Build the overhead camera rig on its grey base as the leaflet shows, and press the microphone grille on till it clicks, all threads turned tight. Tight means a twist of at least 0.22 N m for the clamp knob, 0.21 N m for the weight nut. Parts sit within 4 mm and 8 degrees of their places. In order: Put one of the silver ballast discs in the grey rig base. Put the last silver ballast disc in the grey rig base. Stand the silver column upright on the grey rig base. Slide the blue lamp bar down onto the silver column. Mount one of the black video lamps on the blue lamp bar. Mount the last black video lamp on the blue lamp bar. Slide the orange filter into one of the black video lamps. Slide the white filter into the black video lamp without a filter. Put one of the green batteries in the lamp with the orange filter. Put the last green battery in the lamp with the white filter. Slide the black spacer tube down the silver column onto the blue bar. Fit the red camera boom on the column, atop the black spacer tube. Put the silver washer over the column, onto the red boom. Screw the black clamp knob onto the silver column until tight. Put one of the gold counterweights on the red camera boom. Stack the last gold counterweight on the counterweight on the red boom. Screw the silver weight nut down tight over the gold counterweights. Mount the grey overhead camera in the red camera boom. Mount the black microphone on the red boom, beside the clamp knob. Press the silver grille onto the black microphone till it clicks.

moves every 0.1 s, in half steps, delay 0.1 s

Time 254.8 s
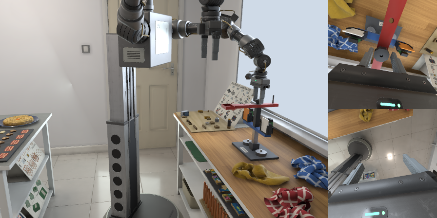C515 R542521505500600500518500402110e481434504 L627587607500600500477500597049e585489649

L498500499500416500500
L500500500500392500500
L499500502500388500500
L499500502500386500500
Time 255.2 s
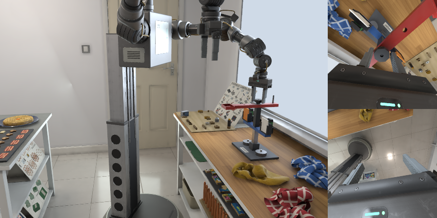C515 R542522505500600500518500402110e481434504 L627587607500600500427499569049e586492649

L500500500500390500500
L500500500500388500500e497534492
L500500500501388498500
L499500502502390501500
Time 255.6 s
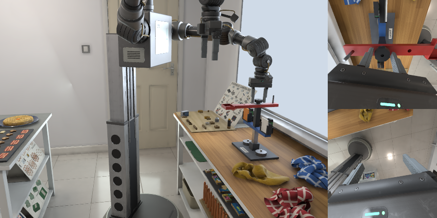C515 R542521505500600500518500402110e481434504 L627587607500600500400500496049e585497649

L499500502502390501500e492506492
L498500499500388500500
L500498500501388498500e502496505
L500500500500388500500e500500500
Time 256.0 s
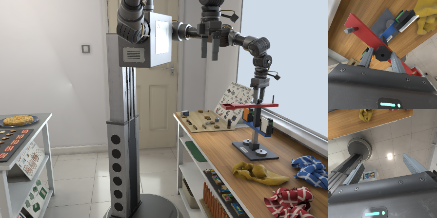C515 R542522505500600500518500402110e481434504 L627587607500600500439500421049e584500648

L499498502500388500500e502500501
L500500500500388500500e500500500
L500500500503390499500e498496499
L500500500503388499500
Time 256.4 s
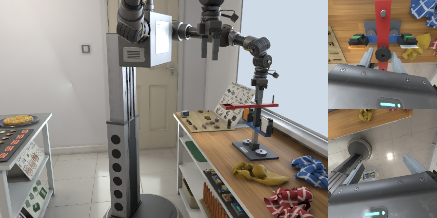C515 R542522505500600500518500402110e481434504 L627587607500600501512501401049e584500648

L498498499500388500500e499500502
L499498502500388500500e500494504
L498500504500396500500
L500502500500430500500
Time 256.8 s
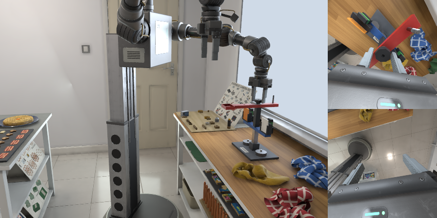C515 R542522505500600500518500402110e481434504 L627587607499600501572501431049e584500648

hold
hold
L499498502501500498494
Le504494510
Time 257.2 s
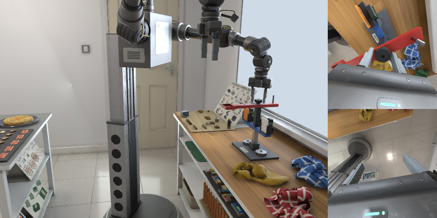C515 R542522505500600500518500402110e481434504 L627587607500600501585501448049e584501647

hold
L500500500499502502494
hold
L498502499500500500494
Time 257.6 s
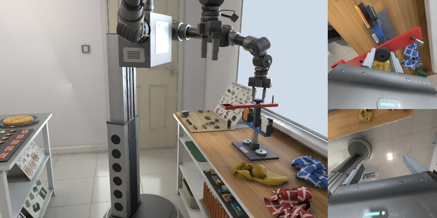C515 R542521505500600500518500402110e481434504 L627587607500600500585501448038e584501648

hold
L499502502500500500494
L500502500500508500500
L500502500500544500500
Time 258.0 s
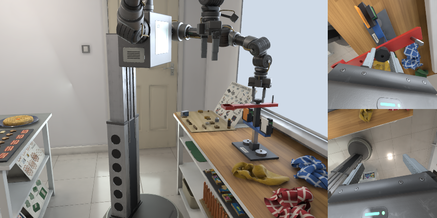C515 R542522505500600500518500402110e481434504 L627587607500600500585500447038e584501648

L500502500500582500500
L500502500500606500500
L500502500500612500500
L499502502499612502500
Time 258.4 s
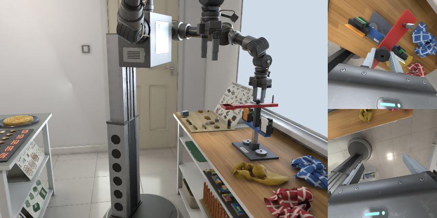C515 R542522505500600500518500402110e481434504 L627587607500600501544500410038e585498648

L497502501499612502500e505484504
L497500501499614502500e501494503
L499500502500614500494e499500502
L499500502500614500500e501502498
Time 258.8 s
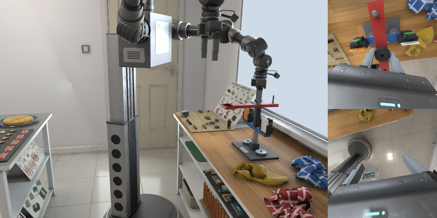C515 R542522505500600500518500402110e481434504 L627587607500600500462500408041e586495650

L499500502500614500500e498502499
L499500502500612500494e500502500
L499500502500614500500
L499500502500614500494e500498500
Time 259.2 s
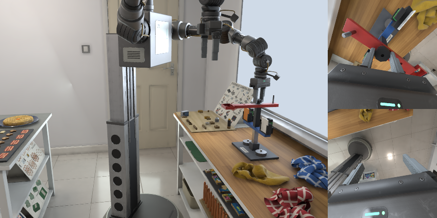C515 R542521505500600500518500402110e481434504 L627587607500600500412500452041e586496650

L499500502500612500500e500502500
L500500500499610502494e499504497
L498500499499614502500e500500500
L496500498500614500494
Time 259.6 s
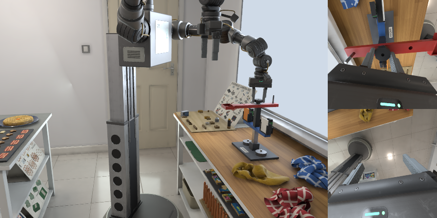C515 R542522505500600500518500402110e481434503 L627587607500600500407500536041e586495649

L496498498500606500500
L497498501499570502494
L498498499499530502500
hold
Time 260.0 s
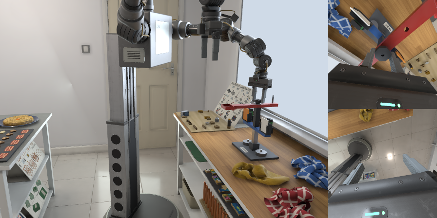C515 R542522505500600500518500402110e481434504 L627587607500600500435500576041e586492650

L498498499500502500504
hold
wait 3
L497498501500502500510
hold
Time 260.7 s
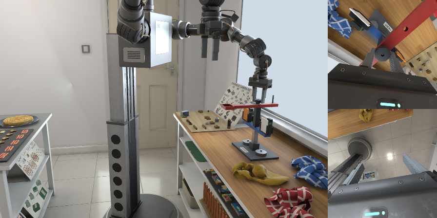C515 R542522505500600500518500402110e481434504 L627587607500600500435500576047e586492650

hold
hold
hold
hold
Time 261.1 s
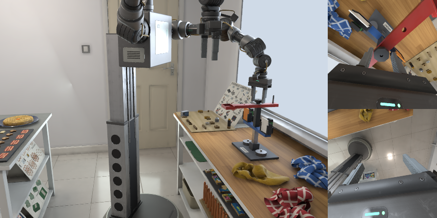C515 R542522505500600500518500402110e481434504 L627587607500600500436500577050e586492650

L500500500
hold
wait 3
L500502500
hold
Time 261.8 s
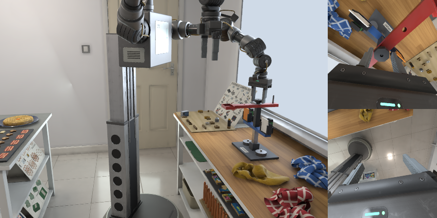C515 R542522505500600500518500402110e481434504 L627587607500600500436500577050e586492650

hold
hold
L500476500
L501456503e503474508
L500448506500498500500
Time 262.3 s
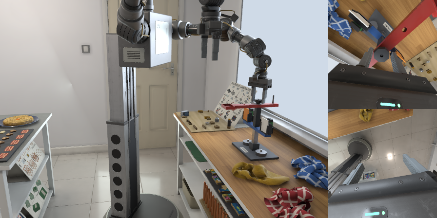C515 R542522505500600500518500402110e481433503 L627584607500600500436500577050e586489650

L495460517500494500500
L489474537500492500500
L485484561500488500500
L478500584499484502500
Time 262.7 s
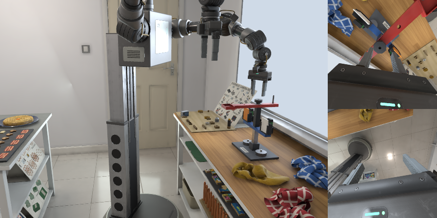C515 R542522505500600500518500402110e482433503 L626577612500600501433500574050e590483660

L473510601499480502500
L469522611499478502500
L469528611500476500500
L470532604502476501500
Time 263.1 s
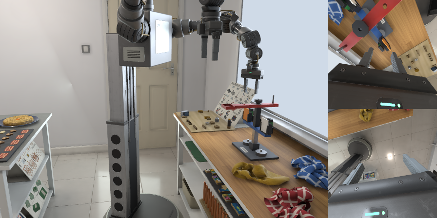C515 R542522505500600500518500402110e482433503 L621579629500600500424500565050e596481678

L470536604502474501500
L470536604500474500500
L470538604499472502503
L472540605499472502500
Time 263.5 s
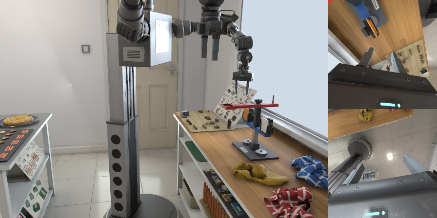C515 R542522505500600500518500402110e482433503 L614587653501600500413500549050e598485705

L472542605502472501500
L470542602502470501500
L471542601500470500500e476540600
L470544602500470500500
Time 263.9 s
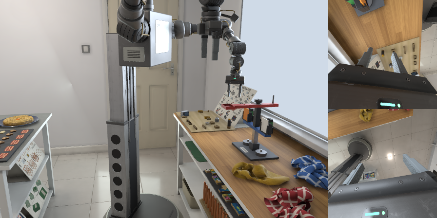C515 R542521506500600500518500402110e482433503 L610594671500600500405500532053e596490719

L472544603500470500500
L472544603500470500500
L470546602500470500503
L470548602500470500500
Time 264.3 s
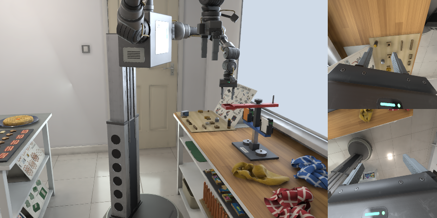C515 R542521505500600500518500402110e481434504 L604603692500600500401500512053e589497739

L471548601500472500500
L472548599500472500500
L472548599500472500500e440532572
L472550599500474500500e437534567
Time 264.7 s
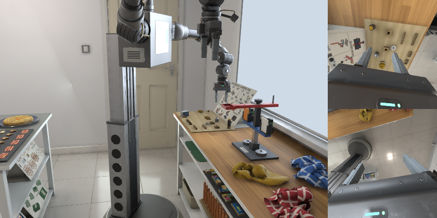C515 R542522505500600500518500402110e481434504 L598613712500600500400500491056e579503754

L471552601501474498500
L472554599501476498500
L472556599500476500500
L474556593500478500500
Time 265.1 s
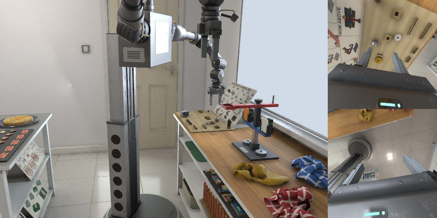C515 R542521506500600500518500402110e481434504 L592625735500600500404500471056e566509768

L474560593500478500500
L477562586499484497500
L478564580501488498500
L483554558
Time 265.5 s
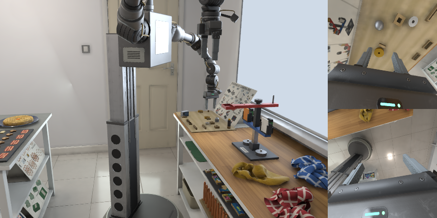C515 R542522505500600500518500402110e481434503 L587637753500600500409500459056e561514771

L489544537500498500500
L495530517
L498518506
L500508500
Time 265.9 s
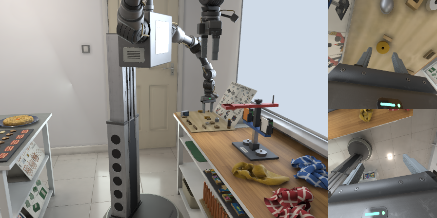C515 R542521505500600500518500402110e481434504 L585646760500600500410500457056e561519769

hold
hold
hold
hold
L498520499
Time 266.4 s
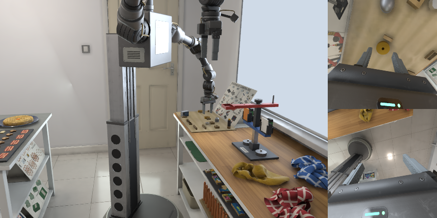C515 R542521505500600500518500402110e481434504 L585646760500600500410500457056e561519769

L498540499
L499548497
L500540500
L500524500
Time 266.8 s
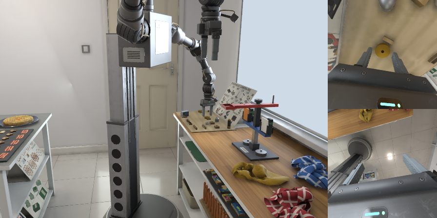C515 R542521505500600500518500402110e481434504 L585654760500600500410500457056e563526765

hold
hold
L498498499500500500494
hold
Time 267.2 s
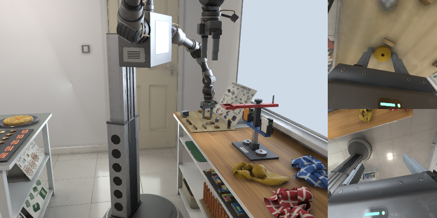C515 R542521505500600500518500402110e481434504 L585656760500600500410500457056e563527764

L500500500
hold
L500500500500500500460
L500500500500500500460
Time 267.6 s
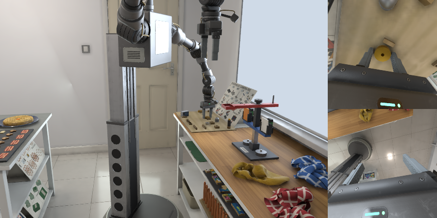C515 R542522505500600500518500402110e481434504 L585656760500600500410500457050e563527764

L500500500500500500490
L500500500500500500490
L500500500500500500490
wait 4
L501480498
L503460493500502500500
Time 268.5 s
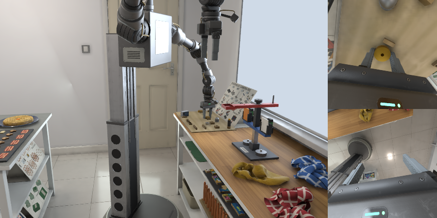C515 R542522505500600500518500402110e481434504 L585655760500600500410500457043e563526765

L513444479500504500500
L522440462500504500500
L533438440500506500500
L541442426500506500500
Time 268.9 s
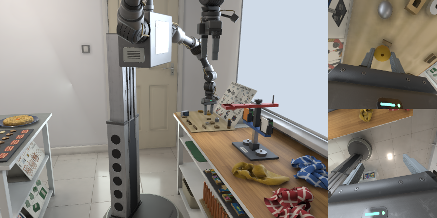C515 R542521506500600500518500402110e481434504 L588645755500600500409500459043e563518767

L550448417500508500500
L552454416500508500500
L549458419500508500500
L545462423
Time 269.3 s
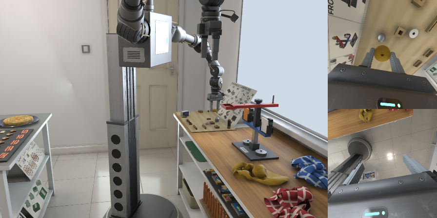C515 R542522505500600500518500402110e481434504 L596636740500600500407500464043e568515764

L533472440500504500500
L524482458
L514488476
L508492486
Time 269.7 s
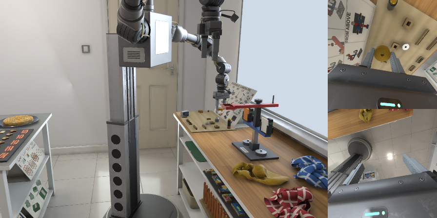C515 R542522505500600500518500402110e481434504 L604629727500600500406500467043e575514757

L503496493
hold
hold
hold
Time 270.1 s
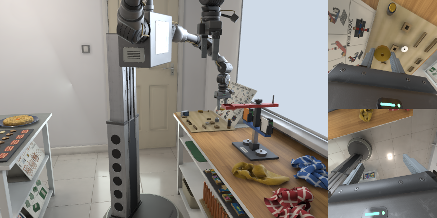C515 R542521505500600500518500402110e481434504 L605629726500600500406500467043e575514757

B500500495
B500500481
R498500499 B500500463
R495500496 L500496496 B500500449
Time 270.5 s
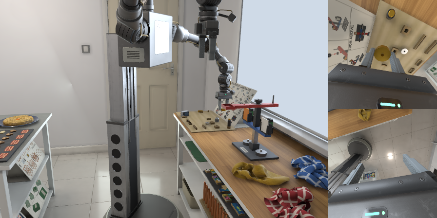C515 R538521503500600500514500401110e479434503 L608629721500600500405500470043e578514755

R494502493 L500496494 B500500444
B500500450
B500500465
B500500483
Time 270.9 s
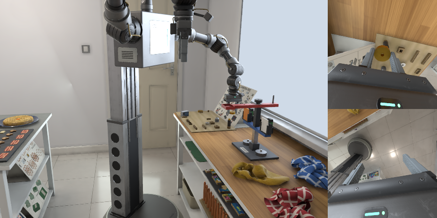C515 R514522492500600500498500400110e454434503 L618628696501600500401501486043e596514733

R505496509 L501502509
hold
hold
hold
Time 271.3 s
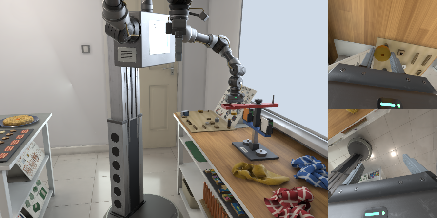C515 R514521494500600500498500400110e453434503 L619629697500600500401500486043e596514733

hold
hold
hold
hold
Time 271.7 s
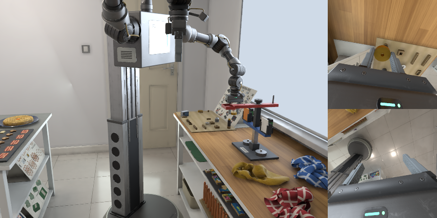C515 R513522493500600500498500400110e454434503 L619629696501600500401501486043e596514733

L504482480500492500500
L506460455500484500500
L506436429500474500500
L501424418500468500500
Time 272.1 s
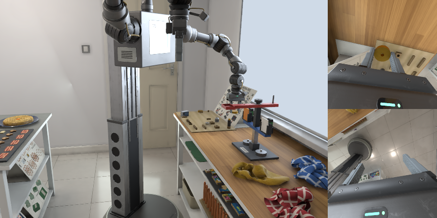C515 R514521493500600500498500400110e454434503 L620624691501600500402501479043e597513731

L499416413500462500500
L497418419500460500500
L495422422500460500500
L495424422499460502500
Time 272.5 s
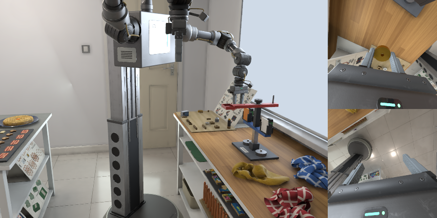C515 R514522493500600500498500400110e454434503 L619606672501600500413501451043e602506723

L495426422499458502500
L495430422500458500500e522462442
L500434422502458501500e523452429
Re500502500 L503434421500458500500e521440424
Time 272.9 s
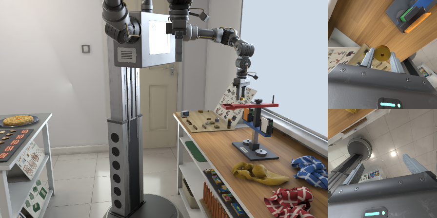C515 R514522493500600500498500400110e454434503 L618593659501600499428500430043e605502715

L507436421500460500500e514438424
L512438418500460500500e510438418
L521442413499460502500e506446414
L530446406500458500500e501448405
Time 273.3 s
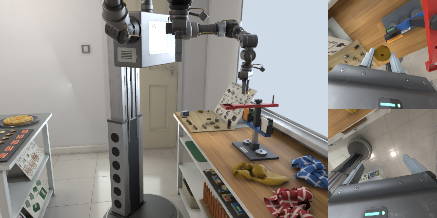C515 R514521493500600500498500400110e454433503 L621579640500600500454500411043e609487695

L542456405500460500500e495466396
L555462404501462498500e491478392
L565480410498466499500e487500391
L571492419498470499500
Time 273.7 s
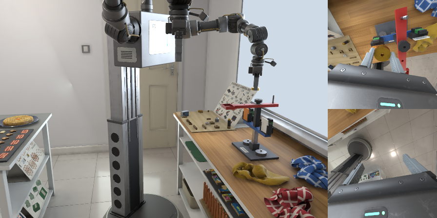C515 R514522493500600500498500400110e453434503 L630572623500600500477500403043e608482679

L564502440499480497500
L550506458
L533508479
L517506490
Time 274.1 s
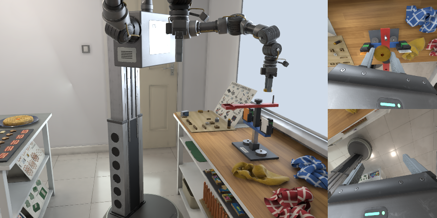C515 R514522493500600500498500400110e453434503 L642573611501600500488500401043e603486657

L508502497
hold
hold
hold
L513500501501498503500
